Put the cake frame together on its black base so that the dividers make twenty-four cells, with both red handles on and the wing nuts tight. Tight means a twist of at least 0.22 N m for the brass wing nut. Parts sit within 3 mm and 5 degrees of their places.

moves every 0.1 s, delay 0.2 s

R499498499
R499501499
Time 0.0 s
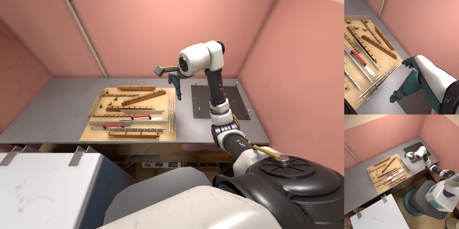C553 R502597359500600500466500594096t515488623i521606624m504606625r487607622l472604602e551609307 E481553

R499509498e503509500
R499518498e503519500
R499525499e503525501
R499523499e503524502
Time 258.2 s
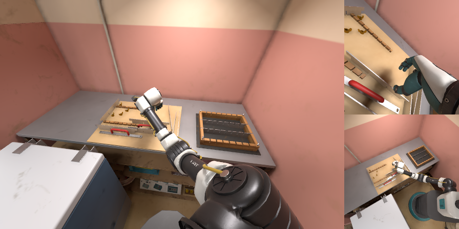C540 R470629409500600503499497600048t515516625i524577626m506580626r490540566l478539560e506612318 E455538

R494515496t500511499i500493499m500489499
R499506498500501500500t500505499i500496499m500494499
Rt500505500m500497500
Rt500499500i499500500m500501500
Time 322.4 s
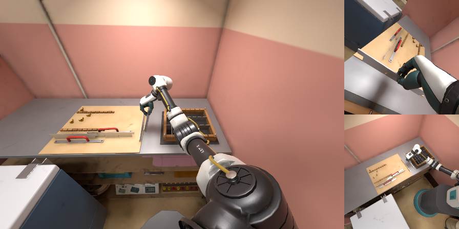C540 R465621399498600499400498496000t515539624i523553626m506553625r490542558l478541552e516597332 E455538

R554498505500500502500
R554498506
R555499506500500501500
R554498506499500501500t500506498r500501499
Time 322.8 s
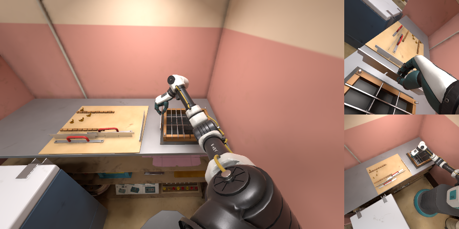C540 R487622401496600500400496496000t515539624i523553626m506553625r490542558l478541552e537595333 E455538

R554498505499500502500
R553498505
R553499505500500501500
R547504504
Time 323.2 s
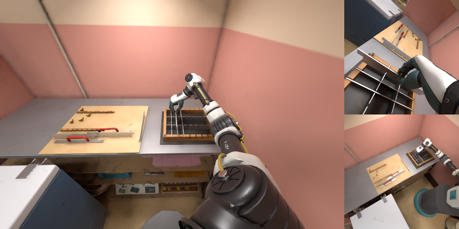C540 R509622405493600499400493496000t515539624i523553626m506553625r490542557l478541552e553589333 E455538

R538511503500500501500
R522518500
R508521498
R500515497
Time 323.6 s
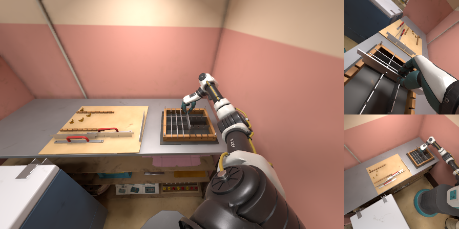C540 R527625407492600498400492496000t515539624i523553625m506553625r490542557l478541552e559583333 E455538

hold
hold
hold
hold
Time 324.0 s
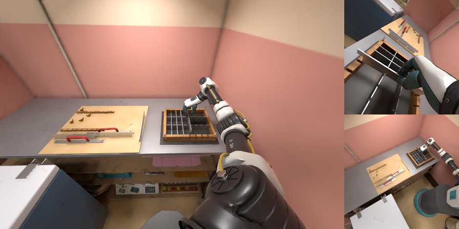C540 R528631407492600498400492496000t515539624i523553625m506553625r490542557l478541552e558584332 E455538

hold
R499497497
hold
hold
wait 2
